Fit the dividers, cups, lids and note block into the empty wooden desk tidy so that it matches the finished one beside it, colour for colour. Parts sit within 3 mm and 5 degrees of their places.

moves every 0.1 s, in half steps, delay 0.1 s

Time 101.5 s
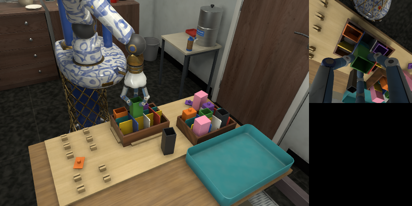C537 R486649440500600499586501552038t500476646i524514646m476513646e424538463

R500510500
R500510500
R500510500
R500510500
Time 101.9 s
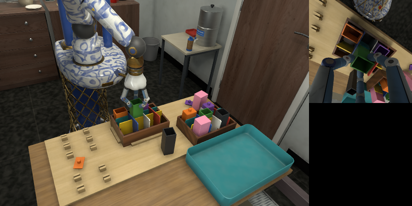C537 R486651440500600499586501552038t500476646i524514646m476513646e425539462

R500510500
R500510500m517494493
R500510500
R500510500
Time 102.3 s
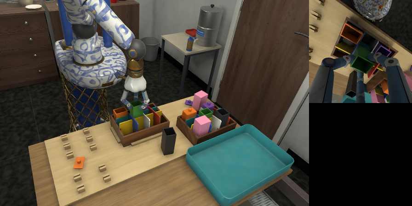C537 R486654440500600499586501552038t500476646i524514646m476514646e426540461

R500510500
R500510500
R500510500
R498510500
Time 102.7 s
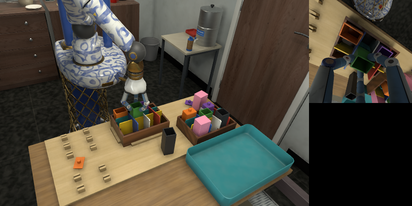C537 R486656440500600499586501552038t500476646i524514646m476514646e427541459

R498510500
R500510500
R500510500
R500510500
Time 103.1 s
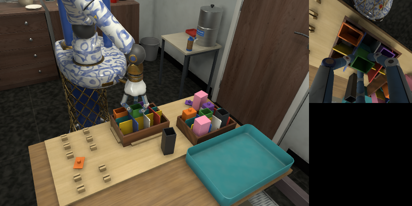C537 R486658440500600499586501552038t500476646i524514646m476514646e428542459

R500510502
R500510502
R500510500
R500510500
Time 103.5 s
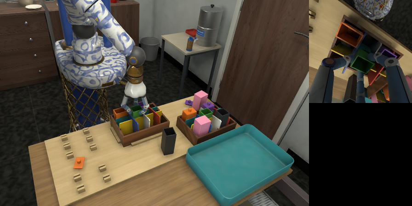C537 R486661440500600499586501552038t500476646i524514646m476514646e429543458

R500510500i481493492m517494493
R500510500
R500508500
hold
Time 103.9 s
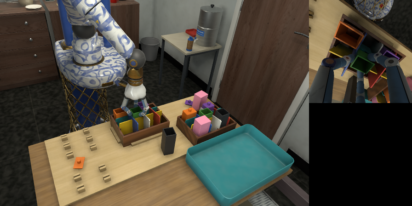C537 R486663440500600499586501552037t500476645i524514646m476514646e429544457

Rt500510496i481492492m519494493
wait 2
Rt500506498i488495496m512496496
R500502500t500501500i498499500m502499500
Rt500499500i501500500m499500500
Rt500498500i501501500m499501500
Rt500498500i501501500m499501500
R500496500t500497500i502502500m498502500
R500476500t500491500i506504500m493504500
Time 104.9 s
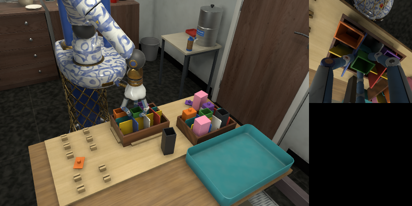C537 R486663440500600499586501552042t500474646i527515646m474515646e429544457

R502450498498500500500t500486501i511507500m488507500
R509420493493502493500t500487501i509505500m491505500e471460538
R517404485485504487500
R535422469472508472500
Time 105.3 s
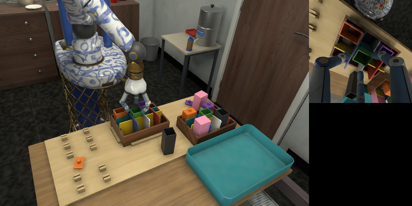C537 R487651439503600495586500551066t500460647i536520647m464521646e424536465

R554454453459512460500
R563484445461514459500
R565504445469514463500
R567512442475514466500e582500523
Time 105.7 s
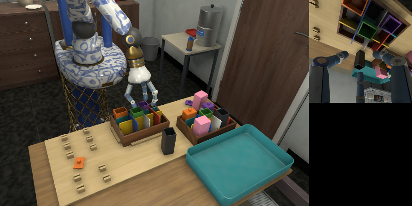C537 R499642428526592469589490545069t500458647i537521646m463521646e431530475

R578514436482514470500e586518505
R580514437490512477500
R567512444495510484500
R546506458499508490500
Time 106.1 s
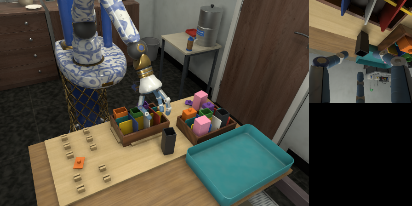C537 R515645415539582457589478539069t500458647i537521646m463521646e445535472

R524502478
hold
hold
R500498498
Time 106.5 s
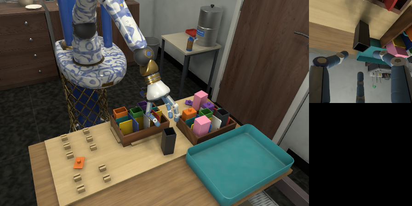C537 R519645411540580456590475537069t500458647i537521646m463521646e446537470

hold
hold
R499500494504502504500
R501500494509502511500e506506495
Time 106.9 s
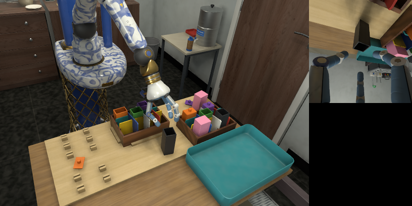C537 R519645411540581456590475537069t500458647i537521646m463521646e446537470

R506502497513500513500e496514480
R508504499517498516500
R509508493530500527500
R513516487543500538500
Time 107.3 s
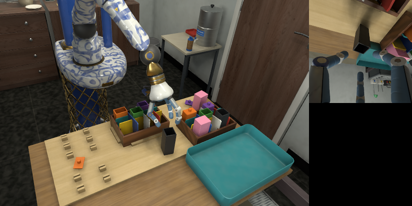C537 R520646410530589465592482533069t500458647i537521646m463521646e445540465

R517538487549500542500
R515558489545498540500
R509562493528500528500
R500552496511500513500
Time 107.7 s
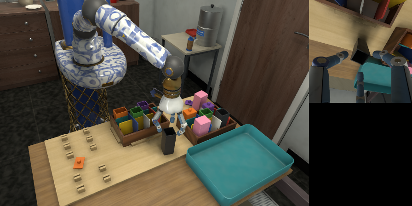C537 R522657408501600498596499530069t500458647i537521646m463521646e455567449

R498528500502500504500
hold
hold
hold
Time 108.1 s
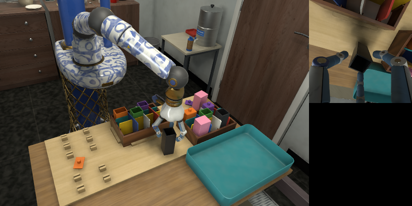C537 R522661408499600499595501530069t500458647i537521646m463521646e457570449

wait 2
Rt500506500i495498500m504498500
Rt500511500i490495500m509495500
Rt500511500i490494500m510494500
Rt500505500i496497500m508495500
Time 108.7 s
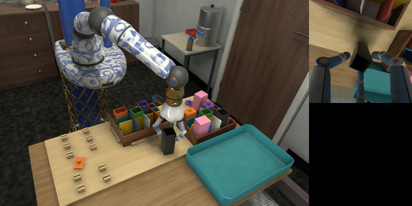C537 R522661408499600498595501530056t500465647i531518647m468518646e457570449

Rt500503500i496498500m504498500
Rt500503499i496498499m503499499
Rt500509497i488494496m510495496
Rt500514495i481490492m517491493
R500486500t500514495i480489492m518490493
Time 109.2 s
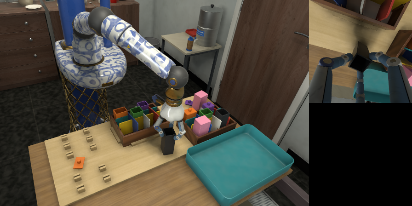C537 R522661408500600498595501530046t500471646i528515646m472515646e457570449

R500464500500502500500i481490492m518491493
R495432506500510500500t500511496i482491493
R488402517500524500500i483491493m516493494
R479398532500542500500t500510496
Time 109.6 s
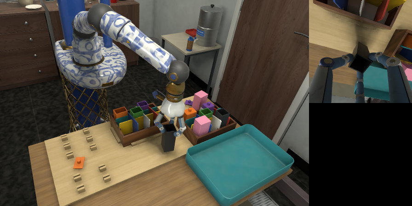C537 R521651409500600498597501525044t500472646i527515646m473514646e454562452

R472418544500562500500i484492494m515493495
R467446551502574500500
R465464555502578500500e471438538
R463474555502578502500
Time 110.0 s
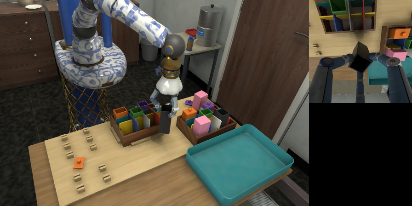C537 R516637417500600498599499487044t500472646i527515646m472515646e450549458

R465478555502578502500
R467484555502576500500m516493494
R465488555502574500500
R468500545502564500500
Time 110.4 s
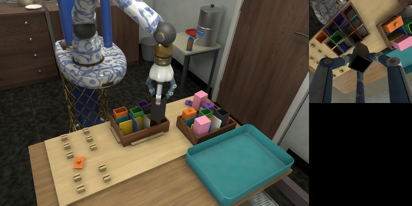C537 R508632430500600498572499431044t500472646i527515646m472515646e444535471

R479516532502546500500
R488522517502526502500
R495514506500510502500
hold
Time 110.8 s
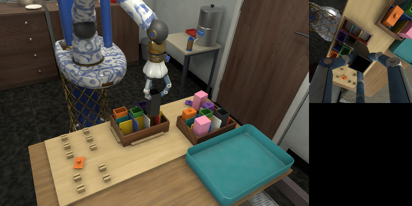C537 R505634436500600499550499413044t500472646i527515646m472515646e444533474

R500498500500500500500
R500498500
R500502500500498500500
R500504502498494500500
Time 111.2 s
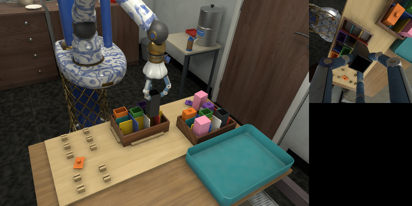C537 R505635436500600499549499413044t500472646i527515646m472515646e444533474

R500508502498494500500
R500510500i483492494m517494494
R500510500
R500510500
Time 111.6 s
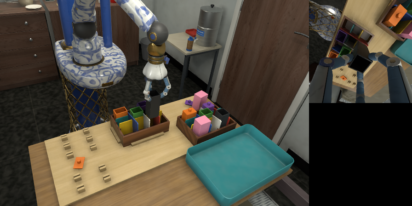C537 R505636436500600498552498414044t500472645i527515646m473515646e444533474

R500510500
R500510500
R498510500
R498510500
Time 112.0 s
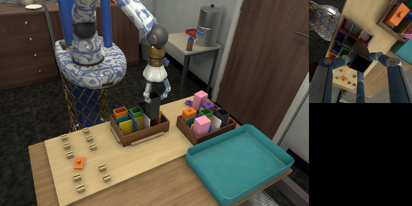C537 R505639436500600498552498414044t500473645i527515646m473515646e445534473

R500510500
R500510500
R500510500t500509497i482493493
R500510502
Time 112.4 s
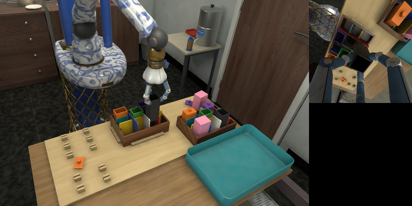C537 R505641436500600498552498414044t500473645i527515646m473515646e446535472

R500510502
R500510502
R500510500
R500510500
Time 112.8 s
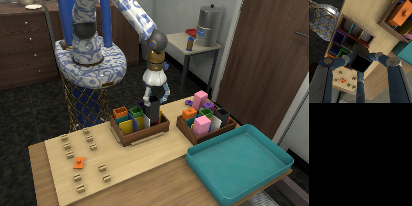C537 R505644437500600498552498414044t500473645i527515646m473515646e446536472

R500510500
R498510500502500500500
R498510500
R500510500
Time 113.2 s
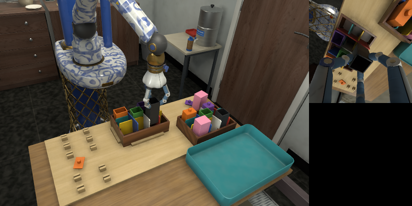C537 R505646437500600498552499414044t500473645i527515646m473515646e447537471

R500510500
R500510500
R500510500498500500500
R500510500
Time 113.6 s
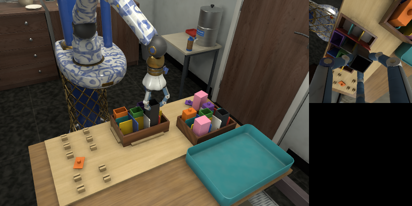C537 R505648437500600499552499414044t500473645i527515646m473515646e448538470

R500510500
R498510500
R498512502
R500512502
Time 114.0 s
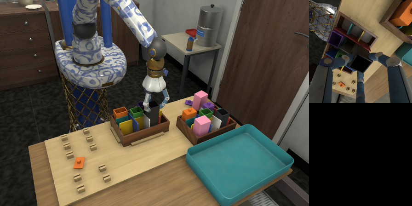C537 R504651436500600498552498414044t500473645i527515646m473515646e449538469

R502510500
R500510500
R500510500
R500510500
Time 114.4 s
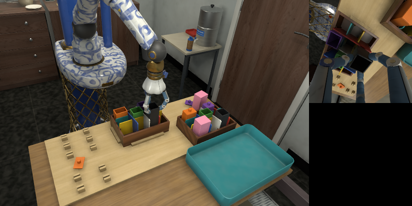C537 R505653437500600498552498415044t500473645i527515646m473515646e450540468

R500510500
R498510500
R498510500
R500510500e499506492
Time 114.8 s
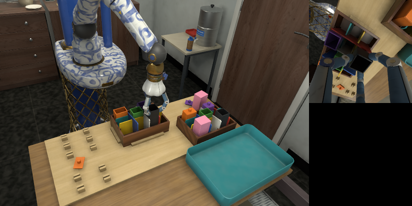C537 R505655437500600498552498415044t500473645i527515646m473515646e450540468

R500510500t500508497i481494493m517494494
R500510500
R500510500
R500510500
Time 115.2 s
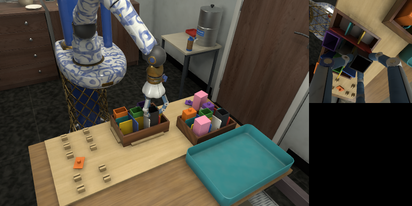C537 R505658437500600498552498415044t500473645i527516646m473515646e451542466

R498508500
hold
R500504500t500509497i481493492m519494493
hold
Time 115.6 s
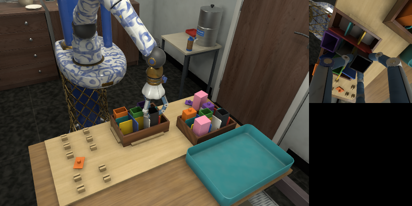C537 R504659437500600498552498415044t500473645i527516646m473515646e451542466

hold
R500502500t500505499i490496497m510497497
Rt500499500i500500501m500500501
Ri501500500m499500500
Rt500498500i501501500m499501500
Rt500498500i501501500m499501500
R500496500t500497500i502502500m498502500
R500476500t500491500i507504500m493505500
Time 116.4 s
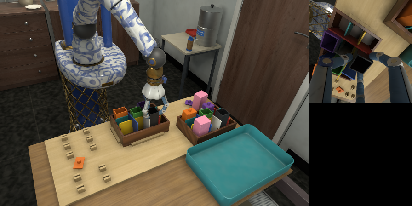C537 R504659437500600498552498415049t500470646i529517646m470516646e451542466

R498452498498500498500t500491501i506504500
R489428491494500497500t500493501i504502500m497503500
R473422484488498495500
R443458465477498488500t500498500
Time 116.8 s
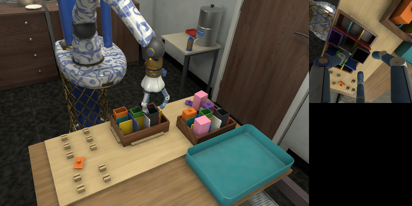C537 R503648435501600495552495415064t500461646i535520646m464521646e447537470

R414506446467500483500
R399532437461500483500
R401536439459498482500
R420530455467498485500
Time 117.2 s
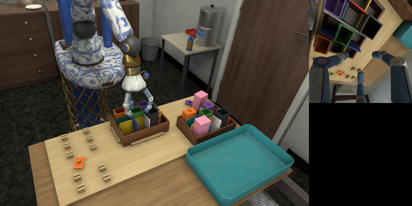C537 R485648424512595471551469420065t500459646i535520646m465521646e439529478

R440522469477500488500
R450520472483500492500
R452516470480500494500
R436518454482500498500
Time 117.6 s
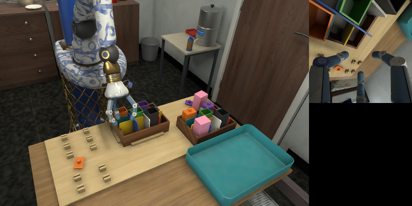C537 R472654416521587455548451427065t500459646i535520646m465521646e450530485

R417526441483502507500
R401534433487504511500
R403534435489504513500
R403534437491504515500
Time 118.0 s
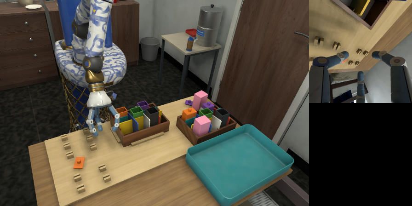C537 R455659405517584448550447431065t500459646i535520646m465521646e455535479

R405534438493504515500e513552443
R422528449495504512500
R443522463495502510500
R468512479
